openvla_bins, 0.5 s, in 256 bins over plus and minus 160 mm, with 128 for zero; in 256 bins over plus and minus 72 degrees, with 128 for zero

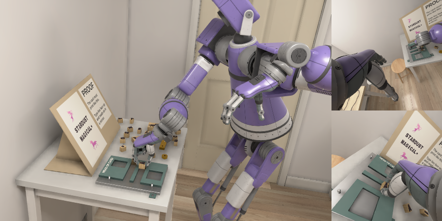R -91 201 1256, -8 91 40, -98 -15 14, 10, tips 16 29 124, 16 63 126, 6 45 63, -10 43 56. L 227 20 952, -8 91 40, 98 -1 21, 96, tips 15 12 123, 21 -106 124, 4 -106 125, -13 -107 122. Base. Camera 747, 8 -91 -40

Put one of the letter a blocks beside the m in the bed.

129 133 139 128 129 128 0 128 128 128 128 128 128 128 128 128 128 128 128 128 128 128 128 128 128 255 128 128 128 128 128 128 128 128 128 128 128 128 128 128 128
